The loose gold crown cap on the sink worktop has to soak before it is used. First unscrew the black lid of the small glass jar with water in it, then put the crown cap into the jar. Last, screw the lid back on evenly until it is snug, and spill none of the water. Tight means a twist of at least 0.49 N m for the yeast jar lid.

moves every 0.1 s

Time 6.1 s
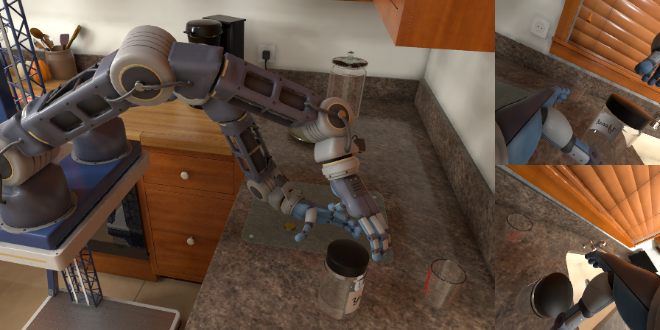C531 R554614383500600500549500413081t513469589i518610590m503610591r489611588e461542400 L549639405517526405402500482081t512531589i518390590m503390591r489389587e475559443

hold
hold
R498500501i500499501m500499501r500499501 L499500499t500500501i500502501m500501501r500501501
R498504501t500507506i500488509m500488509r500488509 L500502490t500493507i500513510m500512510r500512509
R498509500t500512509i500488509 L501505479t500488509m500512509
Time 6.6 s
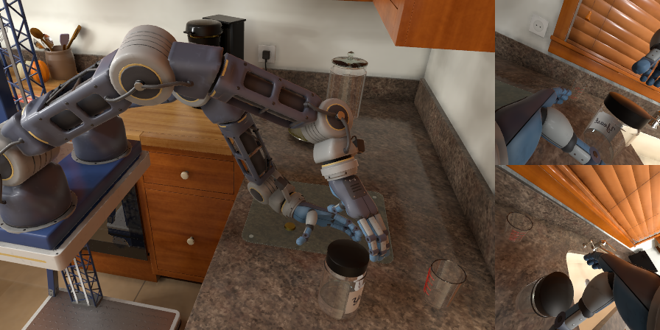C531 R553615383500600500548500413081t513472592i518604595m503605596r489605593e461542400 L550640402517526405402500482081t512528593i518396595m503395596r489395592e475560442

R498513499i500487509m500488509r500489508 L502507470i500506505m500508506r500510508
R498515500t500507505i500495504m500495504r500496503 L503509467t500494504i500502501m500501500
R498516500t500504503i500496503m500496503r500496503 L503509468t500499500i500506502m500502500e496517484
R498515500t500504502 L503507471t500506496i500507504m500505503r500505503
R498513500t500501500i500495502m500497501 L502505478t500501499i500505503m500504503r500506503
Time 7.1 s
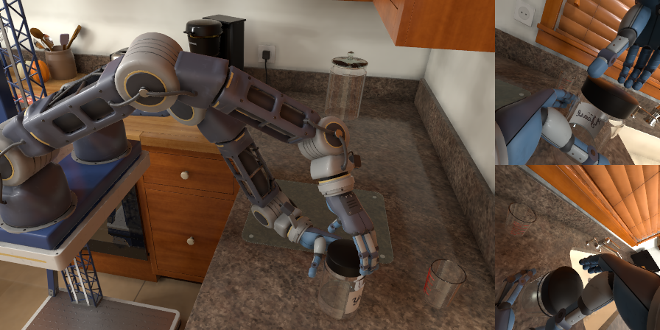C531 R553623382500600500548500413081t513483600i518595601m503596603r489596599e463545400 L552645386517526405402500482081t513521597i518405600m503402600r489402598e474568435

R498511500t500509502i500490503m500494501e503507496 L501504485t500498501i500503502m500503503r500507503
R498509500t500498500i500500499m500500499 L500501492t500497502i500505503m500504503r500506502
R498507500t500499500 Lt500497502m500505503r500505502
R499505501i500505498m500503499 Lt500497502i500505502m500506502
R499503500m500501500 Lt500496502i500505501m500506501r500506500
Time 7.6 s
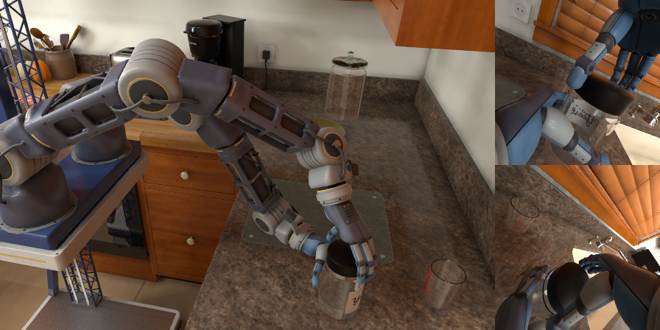C531 R553629382500600500548500413081t513484601i518594601m503595602r489595599e464547399 L552646382517526405402500482081t513518599i518411604m503410605r489412602e473570433

Ri500501500 Lt500495503i501500500m500505501r500505500
Lt500495502i500497499m500506500r500504500
Rt500504502i500497502m500495502r500495503 Lt500495502m500506500r500505500
Rt500505503i500496503m500495503 Lt500495502m500505500r500505500
Ri500495503r500495502 Lm500506501r500501500
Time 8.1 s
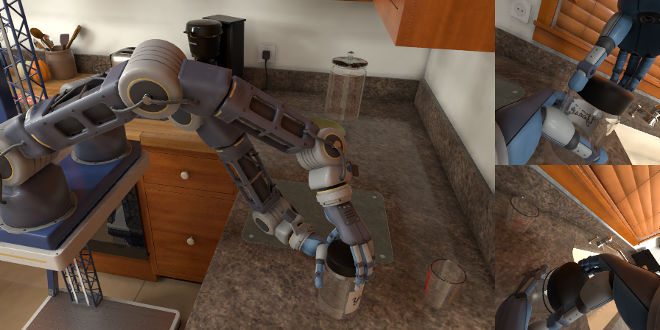C531 R553629382500600500548500413081t513487602i518592603m503591605r489591602e464547399 L552646382517526405402500482081t512512602i518410604m503418605r489418602e473570433

Rt500505502i500495502m500496501r500494501 Lt500502499m500506500r500499500
Rt500505502i500495502m500495500r500495500 Lt501492502i500505501m500503500r500502500
Rt499500500i500496501m500495500r500495500 Lt501475504i500513504m500506500r500504501
Rt500499500i500493501m500495500r500495500 Lt501460502i499521504m500511500r500506501
Ri500499500m500494500r500495500 Lt501460500i499520503m500514499r500507501
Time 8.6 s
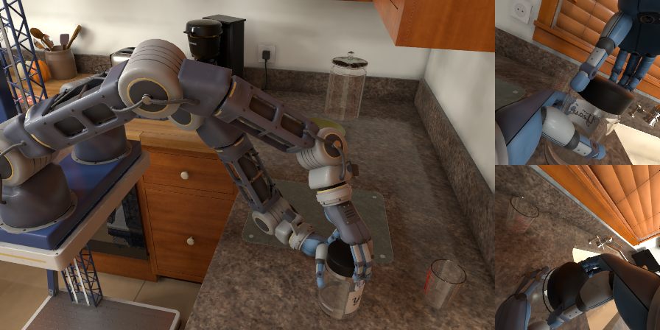C531 R553629382500600500548500413081t513489603i518584605m503584605r490583602e464547399 L552646382517526405402500482078t513507604i517414605m503419605r489418602e473570433

Rm500495500r500495500 Lt501463500i499522503
Rm500495500r500495500 Lm500515499
Rt500507502i500495501m500498500 Lt501463500i500519503
Rt500523504i500485502m500493500
Rt501538502i499477502m500489500
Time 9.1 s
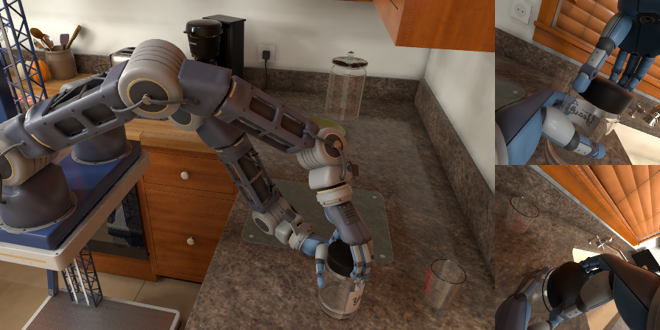C531 R553629382500600500548500413075t513494604i518582606m503581605r490578602e464547399 L552646382517526405402500482078t513507604i517414605m503419605r489418602e473570433

Rt501541500i499477501m500486499
Rt501542499i499474500m500482498r500497500
Rt501540499i500473499m500481498r500493500
Rt501539499
Rr501493500
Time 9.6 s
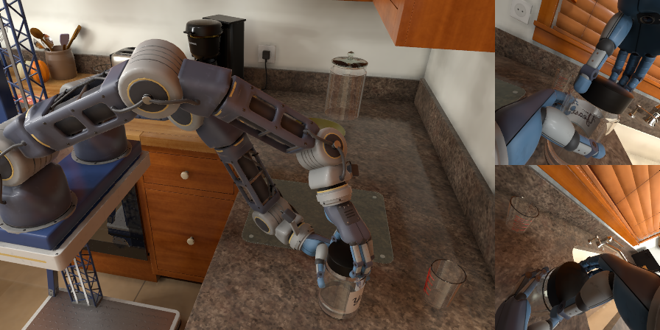C531 R553629382500600500549500413072t513496605i518581605m503580605r489576602e464547399 L552646382517526405402500482078t513507604i517414605m503419605r489418602e473570433

hold
R498500501500499500500
R498499501500494500500
R499499501500487500500
R499499501501478500500t498540499
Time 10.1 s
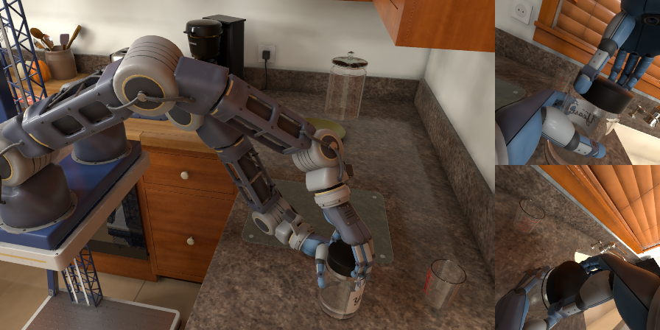C531 R552629382500600499559499420071t519496605i516581605m502579605r489574602e463545398 L552646382518526405402500481078t513506604i517414605m503418605r489418602e473570433

R498499502501469500500t494540499r501494500 Lt499464500
R498500502500461500500t488540498
R498500503501455500500t483539498i502472500m503484498r501498500
R497501502501455500500t481539498i503472500e483510448
R497501502501459500500t485538498m503482499r502494500
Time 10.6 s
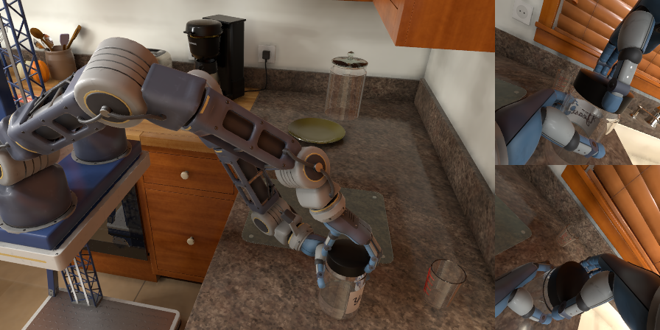C531 R552629383500600499598500479072t509497605i518582605m504581605r489577602e455543381 L552646382519526405402501481078t513506604i517414605m503418605r489418602e473570433

R497500500501461501500t494538498m501480498r502493500
R497500499501462501500t500538499i499473500
R497500498501463500500t504538499r501493500
R496500498501464501500
R496500498500465501500t505538500r500493500
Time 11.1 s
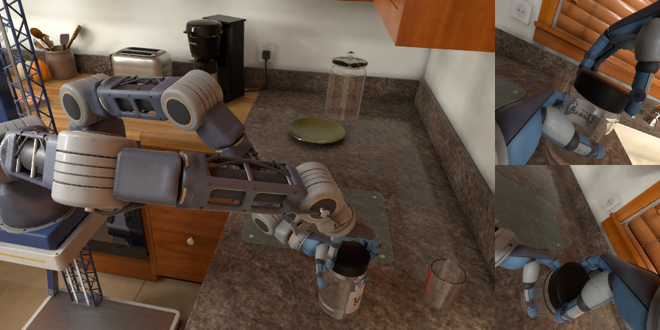C531 R552628383501600500589499546071t507497605i519581605m504581605r490577602e450564357 L552646382518526405402500482078t512506604i517414605m503418605r489418602e473570433

R497500498500472501500 Lt498464500
R497500499501486501500t505538499
Re503509500
Rt505538499m499481498r501493500
R498500500
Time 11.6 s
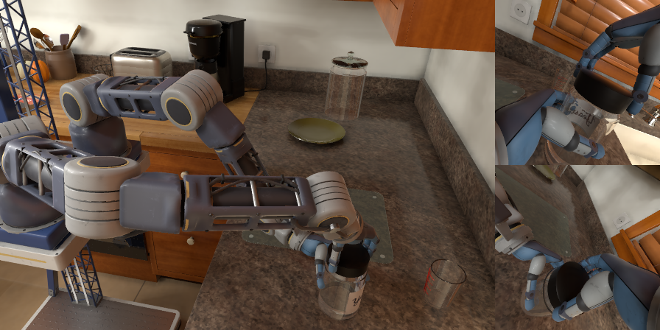C531 R552628382501600501579499562072t510497605i518581605m504581605r489577602e452574356 L552646382517526405402500482078t512506604i517414605m503418605r489418602e473570433

L500500501
Rt502521502i499485501m500489500r500496500
Rt500502500i500499500m500499500r500499500
Rt500498499i500502500m500502500r500502500
Rt500496498i501504500m500504500r500504500
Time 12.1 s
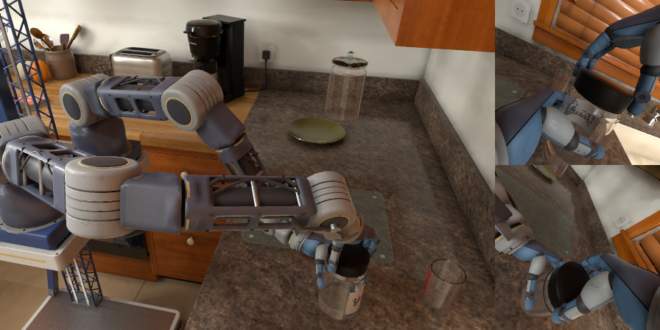C531 R552628382501600501578499562077t510495604i518584605m503583605r489578602e452574356 L552646382517526405402500482078t512506604i517414605m503418605r489418602e473570433

Rt500492496i500509498m500511498r500512500
Rt501489495i500510496m500512497r501515498
Rt502494498i500509496m500508498r501513497
Rt502498500i500503498m500502499r500506498 Lt500465500
R499498501499506500500i500499500
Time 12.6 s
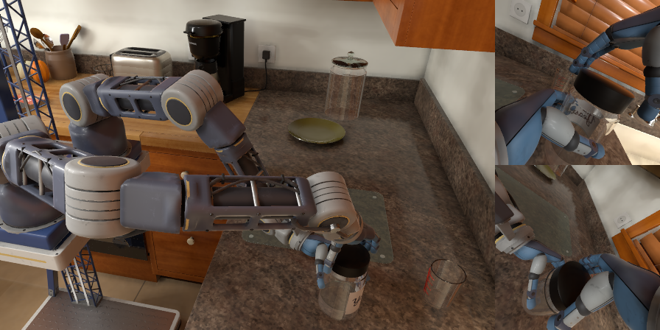C531 R551629382500600501579500561081t512486601i518595601m503594603r489594600e452574356 L552646382517526405402500482078t512506604i517414605m503418605r489418602e474570433

R500498503499518500500
R501497504500528500500
R500498504500533500500
R500499502500535500500e504455529
R500499501500536500500t500499500
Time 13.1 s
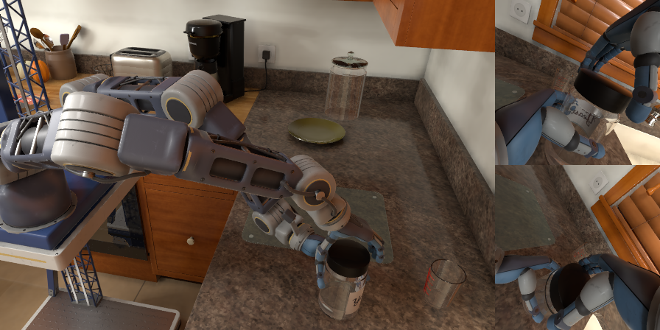C531 R552629383499600500600501510081t513486601i518593601m503594603r489595600e451555363 L552646382517526405402500482078t512506604i517414605m503418605r489418602e474570433

R500499501500537500500 L500499502
R500497500500537500500e514472551
R501497499500540500500
R501499499499547500500e520496549
R501498501499550499500 L499499501
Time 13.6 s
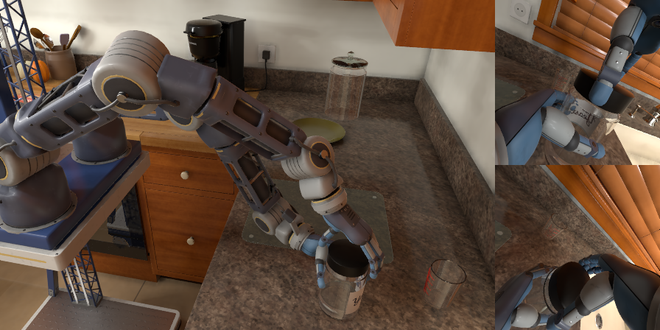C531 R553628383500600500578501437081t512485601i518593601m503594603r489595600e458542390 L552646382517526405402500482078t512506604i517414605m503418605r489418602e474570433

R500498500499544499500
R499500501500532500500t500505502i500497502m500496502r500494502
R499501501500516501500 L499499500
Ri500496502m500496502
Rt500503501i500496502m500496501r500494501
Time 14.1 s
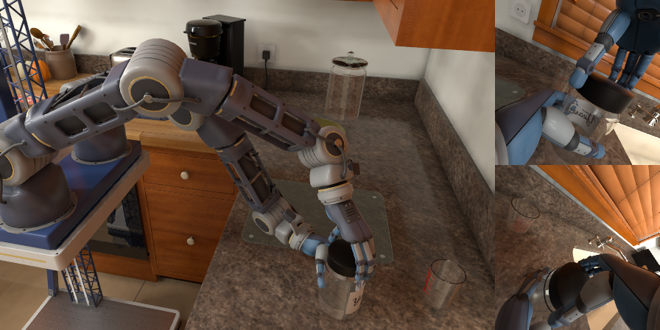C531 R553628383500600500548500412081t513489603i518591603m503590605r489589602e464547400 L552646382517526405402500482078t512506604i517414605m503418605r489418602e474570433

Ri500496502m500496501r500494500
Rt500501501m500494500r500494500
Rt500501501i500501500m500495500r500495500
R498499501m500495500r500494500
Rt500504501m500499500r500494500 L499499501
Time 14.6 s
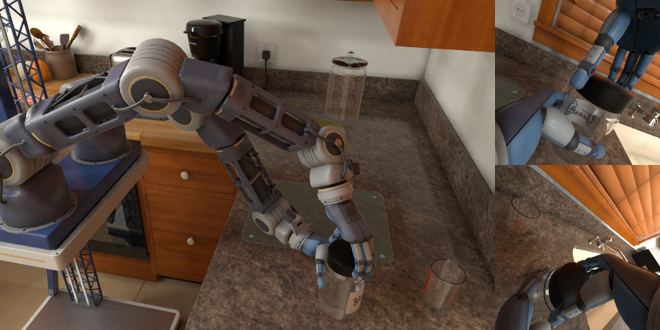C531 R553628383500600500548500413081t513491604i518589604m503584605r489580602e464547400 L552646382517526405402500482078t512506604i517414605m503418605r489418602e474570433

Rt501500500i500499500r501500500
R499499501t500513503i499492503m500495501r500501500
Rt500529503i499483504m500490500
Rt501543500i499477504m500486500r500496501
Rt500541499i499478503r501494501
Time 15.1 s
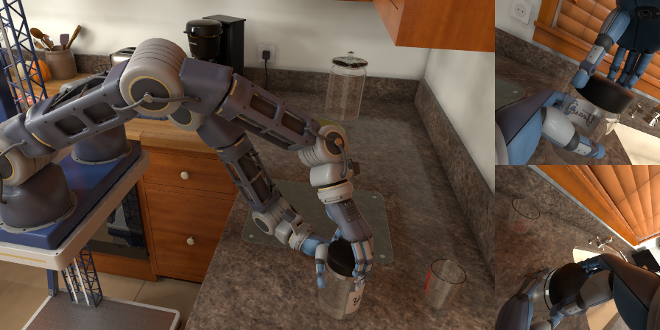C531 R553628383500600500548500413074t515497605i518585606m503583605r489581602e464547400 L552646382517526405402500482078t512506604i517414605m503418605r489418602e474570433

R498500500500494500500t499540498i499476503m501484499r501492501
R498500500500482500500t498539498m501483499
R498500500500468500500e486488477
R497500500500456500500
R496500500501451500500t496538498 L499500500t499466500i500521503r501508501
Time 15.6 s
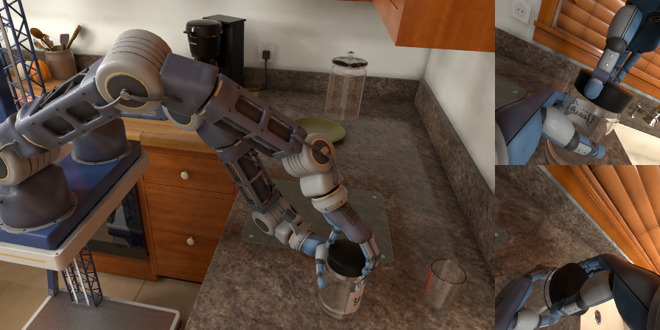C531 R553628383500600500581500441072t515498606i518584606m503582606r489580602e459542392 L552646382518526405402500482077t512506604i517414605m503418605r489418602e473570433

R496501501501455500500
R497501500501459500500
R497501500500461501500e486535442
R497500500500462501500 L499499500
R498500500501463500500
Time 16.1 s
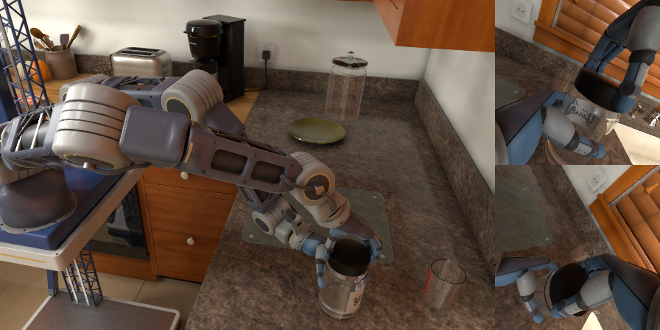C531 R552628384500600499598500520072t514498605i518584606m503582606r489580602e451553365 L552646382518526405402500482077t513506604i518414605m503418605r490418603e474570433

R498500499501463500500t496538498i499479503m502483499
R497500499501463500500
R497500499501471500500t498520501i500489502m501492500r501496500
Rt501501500i500499500m499500500r500501500
R499500500500496501500t501499500i499501500m499503500r500503500
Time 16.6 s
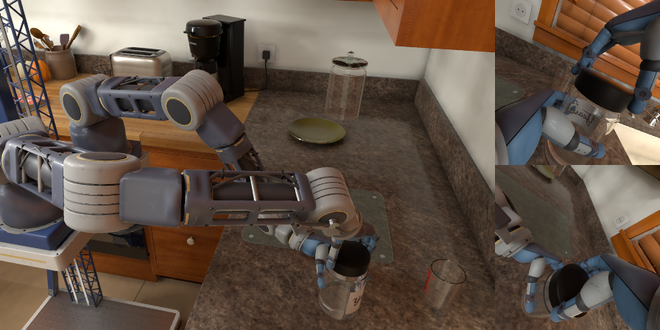C531 R551628383501600501579499561077t513494604i519585606m503582606r490580602e452572356 L552646382518526405402500482077t512506604i518414605m503418605r490418603e473570433

Rt501499500i499503499m499505500r500504500
Rt500494497i500510495m500511497r500512498
Rt500493497i500512494m501509498r500511498
Rt499492496i500512493m501506498
R499499501t499496498i500502498r500503499
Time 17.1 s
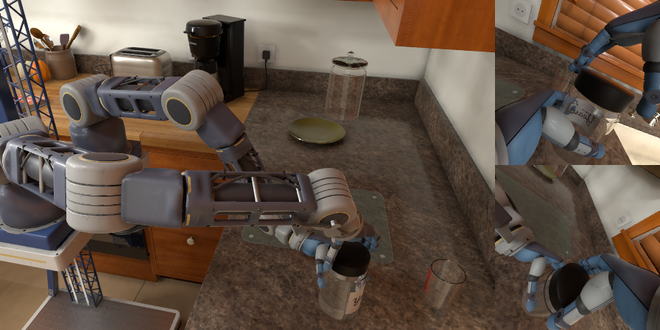C531 R551628383500600500579500562081t513486601i518595601m503593604r489593601e452573357 L552646382517526405402500482077t512506604i518414605m503418605r490418603e474570433

R499499501500506500500i500499500
R500499501499518500500e494483500
R500498501499528500500i500501499
R500498502500533500500 Lt498467500r500508501
R500499502500535500500i500503498
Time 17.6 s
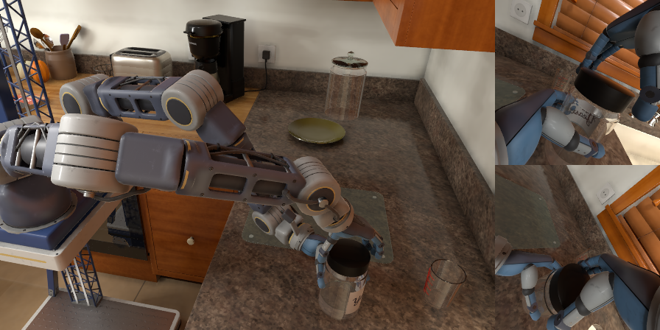C531 R552628383499600500596501529081t512485601i518590604m503593603r489594600e451560360 L552646382517526405402500482077t512506604i518414605m503418605r490418603e474570433

R500499500500537500500i500504498
R500499500500537499500i500503498e512462549
R500498500500537499500i500506497
R500498499500542500500i500506497
R500498499500547500500i500505496e519496548
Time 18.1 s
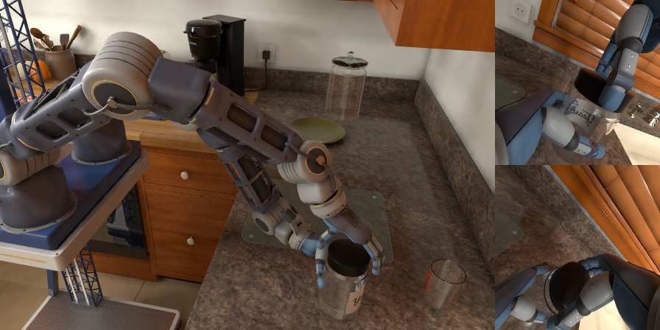C531 R552628383500600501588501452081t512485601i518593603m503593603r489594600e456542386 L552646382517526405402500482077t512506604i518414605m503418605r490418603e474570433

R501498500499544500500i500501499
R500499500499537500500
R499500501500523500500
R499500501500509500500
L499499500
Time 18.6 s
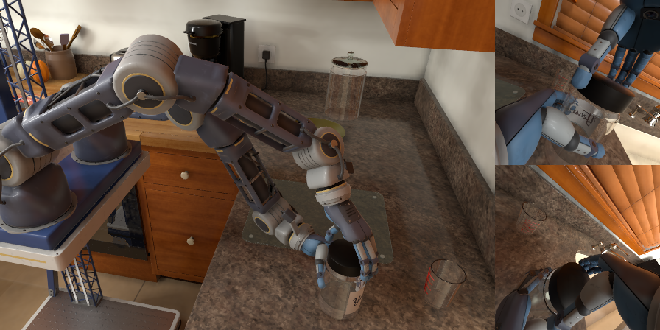C531 R553628383500600500557500418081t512485601i518594602m503593603r489594600e462545398 L552646382517526405402500482077t512506604i518414605m503418605r490418603e474570433

hold
hold
hold
Rt500503502i500495503m500495502r500495502 L499499501
hold
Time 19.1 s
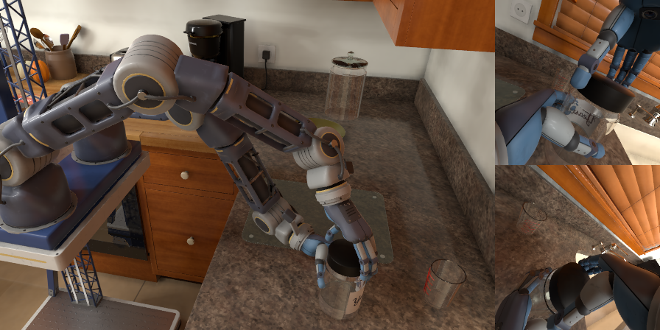C531 R553628383500600500557500418081t512486601i518592603m503591604r489591601e463545398 L552646382517526405402500482077t512506604i518414605m503418605r490418603e474570433

Rt500504502i500494502
Rt500504502i500495502m500496501r500494501
Rt500504502m500495500
Ri500493501m500495500r500495500 Lt499468500r500508501
Rt500503501i500499500m500495500r500496500
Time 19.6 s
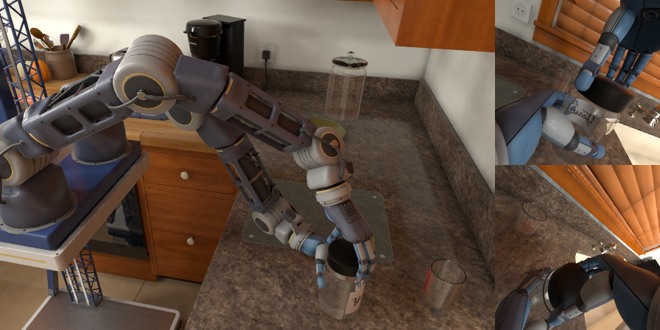C531 R553628383500600500558500418081t512491604i518584606m503585605r490584602e463545398 L552646382517526405402500482077t512506604i518414605m503418605r490418603e474570433

Rt500503501i500498500r500494500
Rt501520503i499490501m500492500r500495500
Rt501536502i499479502m500488500
R499499500500496500500t502544499i499476501m500484499
R499499500500485500500m500483499r500494500
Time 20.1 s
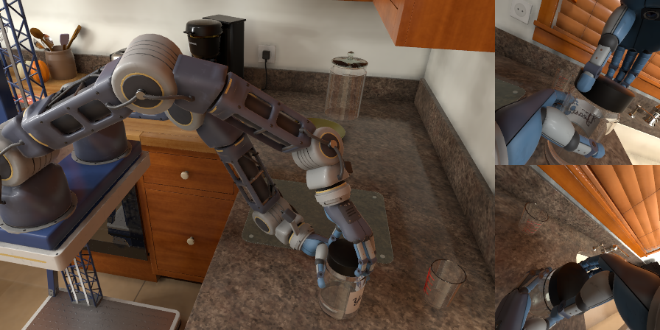C531 R553628383500600500562500421074t513496605i517582605m503584605r489579602e462545398 L552646382517526405402500482077t512506604i518414605m503418605r489418603e474570433

R498499501500473500500i500476500m501482499r501493500
R498500501500461500500t500541498r501493500 L499499500
R498500501500455500500t499541498e483501456
R497500501500457500500
R497500501501461500500
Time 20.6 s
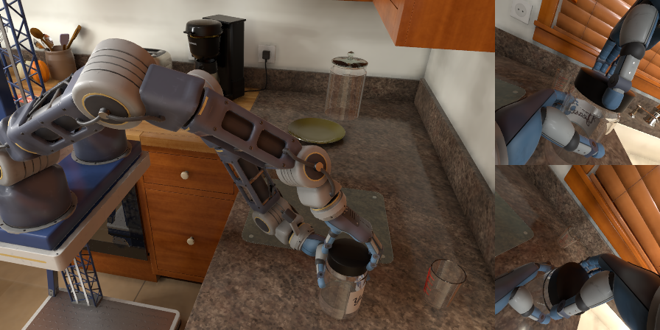C531 R552628383500600499598500482073t514497605i518581605m503584605r489578602e455543380 L552646382518526405402500482077t512506604i518414605m503418605r489418603e474570433

R498500502501463500500t498541498r501493500
R498500501501463500500
R497500501501463500500 L499499500t499475502i500517503m500513500r500506501
R497500500501464500500 Lt500491501i500506501m500505500r500502500
R497500500501467500500e506546485 Lt500501500i500499500m500499500r500499500
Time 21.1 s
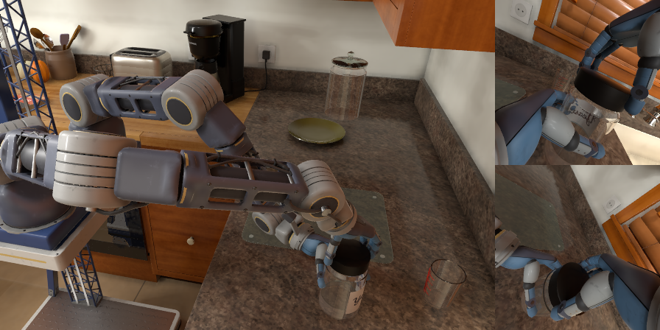C531 R552628383500600500588500547073t513496605i518581605m503584605r489578602e451564358 L552646382517526405402500482079t512506604i518413605m503417605r489417603e474570433

R498500500500479500500 Lt500503500i500498500m500497500r500497500
R498500501500492500500 L499499501t500505499i500497499m500496500r500496500
L498498505t500510496i500488493m500484495r500487495
L497496511t501518488i500481485m500482491r500480489
Rt499541498 L497492519t500517488i500481483m500487492
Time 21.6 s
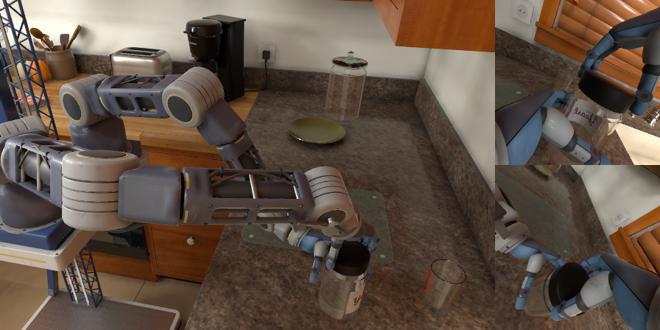C531 R551628383500600500581499558073t512496605i518581605m504584605r489578602e452571356 L552645385517526405402500482081t513523597i517396596m503400599r489400596e474569434

L497489526t498508493i500493493m500491493r500491494e502488509
L496488533t500501499i500501501m500495497r500497498e502486511
R499499500 L494487536e503485513
L495489533i500503503
L496491527
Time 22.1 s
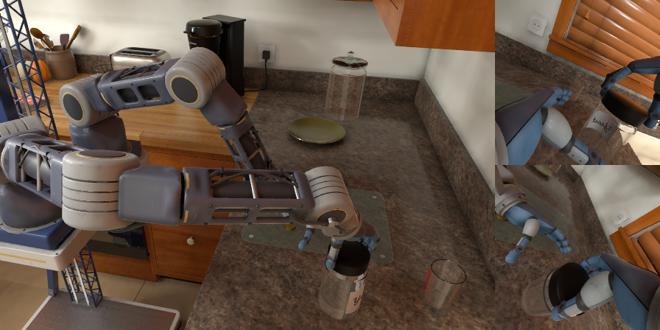C531 R551628383500600500581500558073t512496605i518581605m504584605r489578602e452571356 L549640402517526405402500482081t513527594i517394594m503394595r489394592e475560440

L497494516
hold
hold
L499499500
hold
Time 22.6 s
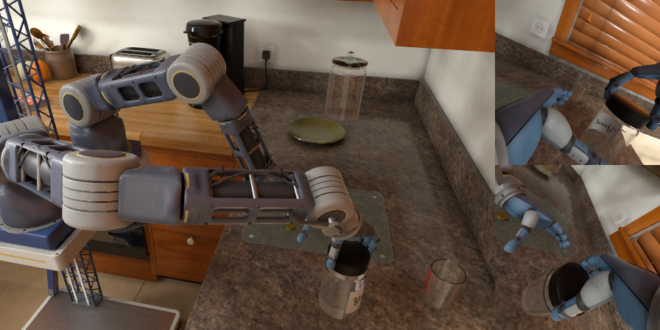C531 R551628383500600500581500558073t512496605i518581605m504584605r489578602e452571356 L549639405517526405402500482081t513527594i517395594m503394595r489394592e475559443

Rt499540499
Lm500501500
R499500501 Lt500497502i499504503m500512504r500506502
Lt502492506i497509507m500545499r500531506
Lt500487508i496514508m501559482r501563488
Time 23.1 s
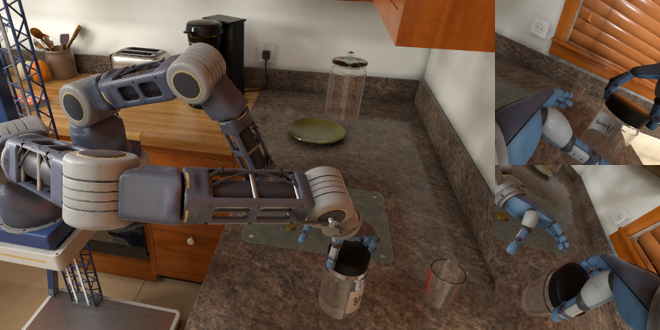C531 R552628383500600500581500558074t511496605i518581605m504583605r489578602e452571356 L549639405517526405402500482081t514522597i515400599m503424598r489415597e475559443

Lt501487507i496513507m502552465r502562469
Lt502491505r502538462
Lt500495502
Lt498498501m500502494r501502491
Rt501540499 Lt498500500r501500495
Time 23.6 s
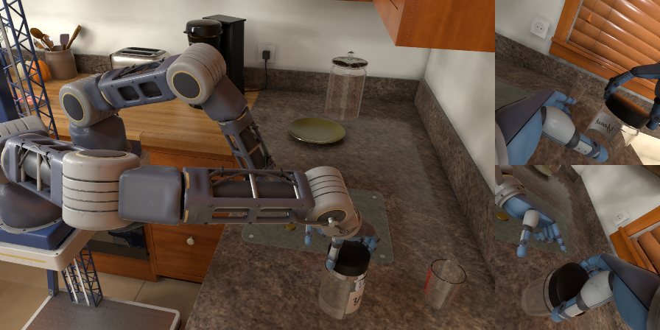C531 R552628383500600500581500558074t511496605i518581605m504583605r489578602e452571356 L549639405517526405402500482061t514511603i512411604m505463564r491467560e475559443

R499499501 Lr500500496
R499498501
R499497501
R499495500
R499493500
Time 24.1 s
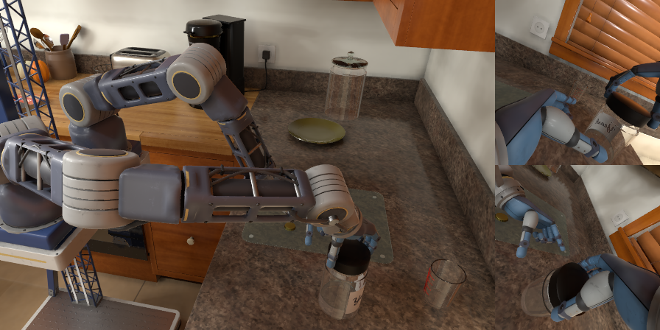C531 R552627383500600500581500558074t512496605i518581605m504583605r489578602e452571356 L549639405517526405402500482061t513511603i512411604m505463563r491467556e475559443

R499492501
R499493501
hold
hold
hold
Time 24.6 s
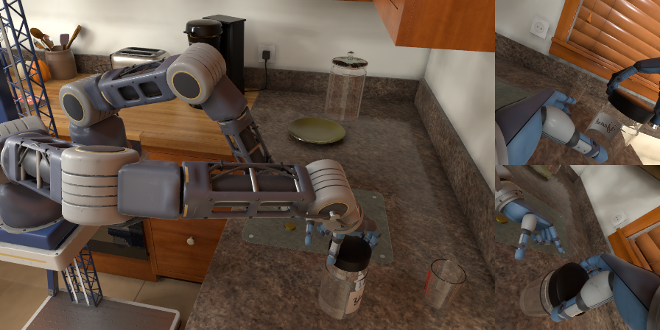C531 R552625383500600500581500558074t512496605i518581605m504583605r489578602e452570357 L549639405517526405402500482061t513511603i512411604m505463563r491467556e475559443

R499495500 L494499511505497502500t500492501i500508501
R499490500 L489499522511494504500t500488497i500511497
R498483500 L486499529516491506500t500489495i500512494
R497480498t502539499m499483499 L483501534518490507500t500488488i501512487
R493479487500502500500e493493496 L481502537519489508500t500489490i500508492e479475491
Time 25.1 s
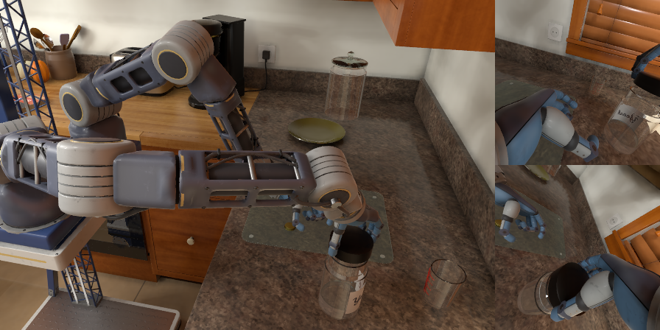C531 R551619382500600500581500558074t512496605i518581605m503583605r489578602e451567357 L543640416525547415405497470038t513496598i513427598m505463563r491467556e469548442

R488480474500503500500e488494490 L481505538520488508500t500492498i501506499m500500499r500500499
R483485463500504500500e482495485 L481510539520489508500t500500498i500502497r500499500
R481490458500505500500e480497483 L481514540520489508500t500496499i501504498r500500499
R480492455500506500500e480499483 L481516539519490507500t501486496i502513495m500500497r500500498
R479492455500506500500 L483516535517491506500t500502499i500499499m500500501r500500501
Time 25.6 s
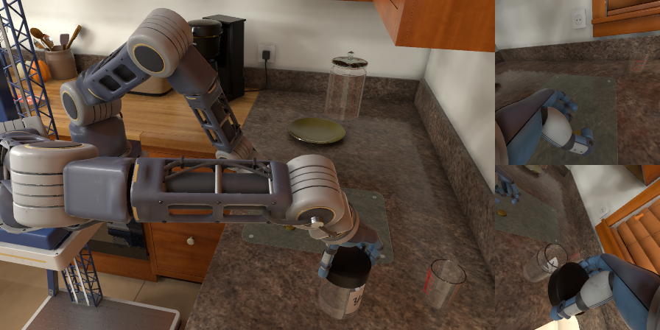C531 R542611360500600500587500550073t514496605i518581605m502583605r489577602e441564349 L532648441530579447414498448019t513483592i514440591m505463561r491466554e460542434

R479492455500505500500t499539499m501483499 L486514529513492505500t500503498m500500501r500500501
R480492455499505500500 L489511522510494504500
R481493457500505500500 L494506512
R482493461500505500500 L498501504502499501500
R485494469500504501500
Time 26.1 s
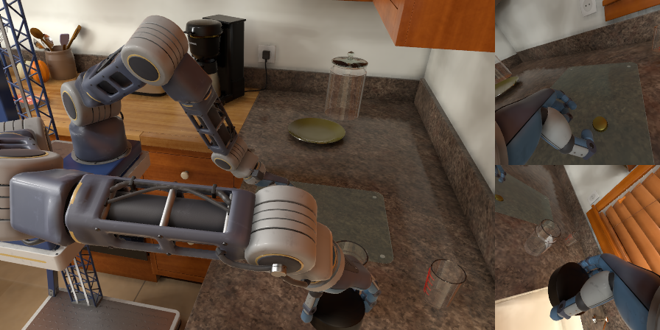C531 R533608337500600500591500542073t513496605i518581605m502583605r489577602e432563343 L528652448529587459419500442028t513488591i513433591m505463562r491466555e458544430

R489495477500503500500t498538499m501483499e495503496
R493497488e498505496
R497498496499501500500
hold
hold
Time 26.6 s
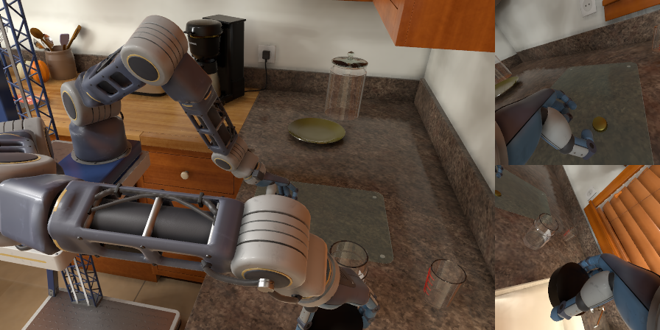C531 R531607332500600500592500540074t512496605i518581605m503583605r489577602e431564341 L529652448529587459419500442028t513488591i513433591m505463562r491466555e458544430

hold
hold
R499499502
L499500501
hold
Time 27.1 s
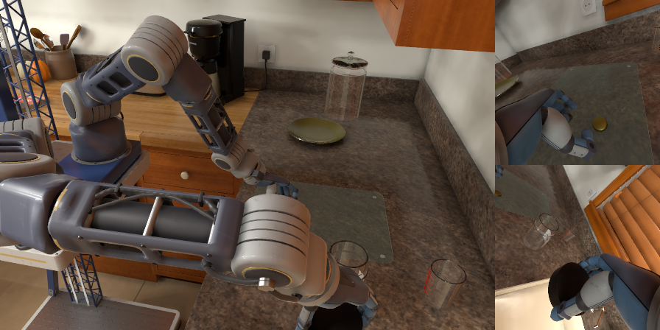C531 R531607332500600500592500540074t512496605i518581605m503583605r489577602e430564341 L529653448529587459419500442028t513488591i513433591m505463562r491466555e458544430

hold
hold
L504507494
L508515488
L509518486
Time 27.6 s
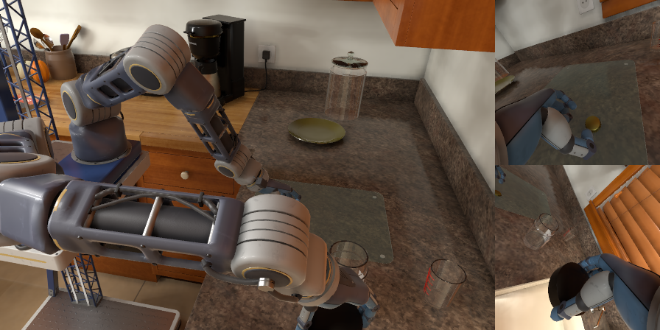C531 R531607332500600500592500540074t512496605i518581605m503583605r489577602e430564341 L530656446529587459418500442028t513489591i513433591m505463562r491466555e459548428

L508516489
L504513494
L501510498
L500507500
L499505501
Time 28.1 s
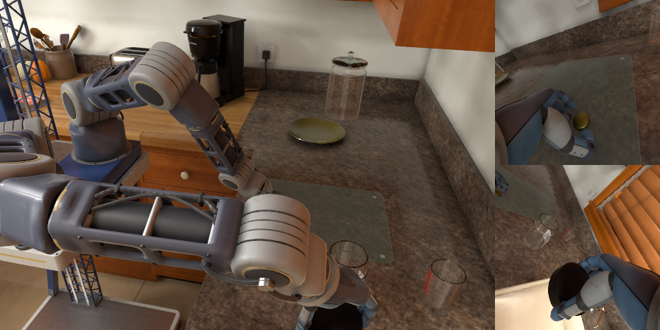C531 R531607332500600500592500540074t512496605i518581605m503583605r489577602e430564341 L533663442529587459419500442028t513489591i513433591m505463562r491466555e461555425

L499503501
hold
Rt498537500i498477501m501482500r501493501 Lt500496500i500505500
Lt500495500
Li500505500
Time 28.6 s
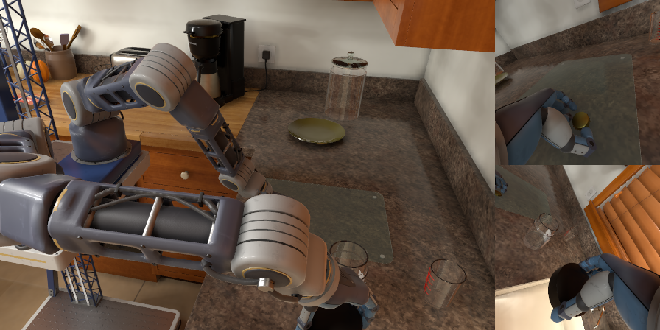C531 R531607332500600500592500540074t511495605i517580606m503583606r489577603e430564341 L533664442529587459419500442023t514485590i514437591m505463562r491466555e461555425

Ri499478500m501483499r501494500 Li500505500
hold
Lt499498500i500504501
Lt499503500i501504500
Li501504500
